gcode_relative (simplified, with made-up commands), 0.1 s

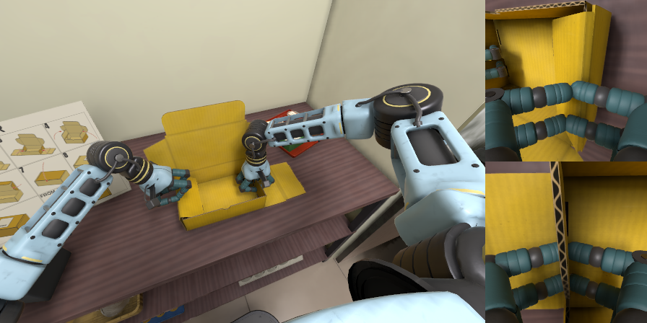R 468 -239 6, -6 1 -100, 11 99 0, 0, tips 19 -6 107, 19 7 107, -19 7 108, -19 -6 108. L 495 -17 78, -6 -51 -86, 11 85 -51, 0, tips 19 11 107, 19 -2 103, -19 -5 105, -19 6 105. Base. Camera 125 -33 575, 61 -29 -74, -42 -91 0

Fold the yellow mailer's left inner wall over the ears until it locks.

T2 G91 G1 X-0.4 Y-0.1 Z-1.1 A0.2 B0.0 C0.1 S38.3
T2 M100 (thumb) -0.1 3.6 2.1
T2 M100 (index) 0.0 -2.9 1.7
T2 M100 (middle) 0.0 -3.1 1.9
T2 M100 (ring) 0.0 2.7 1.8
